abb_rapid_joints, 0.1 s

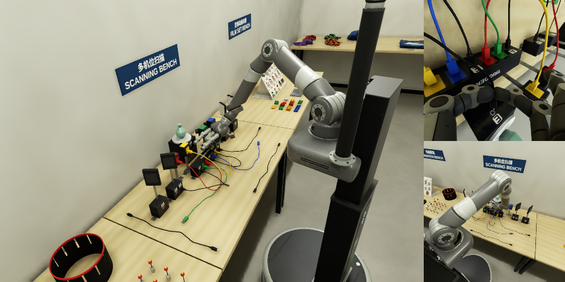R joints 21 59 18 98 -108 -42 31, 664 127 112, 22 70 -68, -16 71 68, 0, tips 0 -13 159, 30 95 176, 0 7 162, -30 94 177. Torso joints 876. Base. Camera -272 1027 956, 60 -60 -52, -74 -67 -8
MoveAbsJ [21.5,58.8,18.5,98.2,-108.2,-42.0,30.6], vmax, fine, tool0;
g_MoveTo 0.0;
Set_thumb [0.0,-12.7,158.9];
Set_index [30.3,94.8,176.3];
Set_middle [0.0,7.3,161.7];
Set_ring [-30.3,94.2,176.7];
Set_torso [876.0];
Set_base [0.0,0.0,0.0];

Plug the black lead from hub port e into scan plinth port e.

MoveAbsJ [24.0,61.4,20.9,97.6,-106.1,-43.4,28.1], vmax, fine, tool0;
Set_thumb [0.0,3.1,147.9];
Set_index [30.3,94.3,175.8];
Set_middle [0.0,-17.7,143.7];
Set_ring [-30.3,93.5,176.6];
Set_base [0.1,0.0,0.0];
